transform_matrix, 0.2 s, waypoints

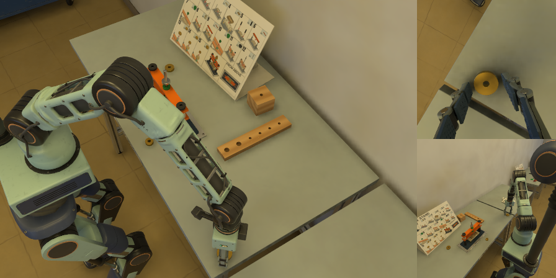R 326 -430 27, 0 0 -100, 66 75 0, 58. Base. Camera 70 -792 1168, 29 51 -81, 86 -51 -1
matrix: -0.750 0.661 -0.004 0.326 0.661 0.750 0.005 -0.430 0.006 0.001 -1.000 0.027; gripper: 0.058
base: 0.000 0.000 0.000

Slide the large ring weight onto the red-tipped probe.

matrix: -0.750 0.661 -0.003 0.325 0.661 0.750 0.003 -0.430 0.004 0.001 -1.000 0.024
